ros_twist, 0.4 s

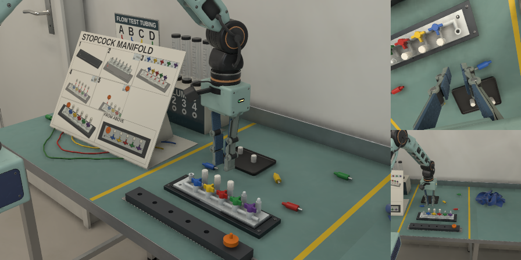R 521 -176 59, -1 0 -100, 13 99 0, 25. Base. Camera -179 -740 520, 67 62 -40, 68 -73 -1

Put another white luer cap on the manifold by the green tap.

twist: {linear: {x: 0.199, y: 0.002, z: 0.026}, angular: {x: 0.01, y: -0.02, z: 1.95}}
gripper: {position: 0.025}
cmd_vel: {linear: {x: 0.000, y: 0.000}, angular: {z: 0.000}}
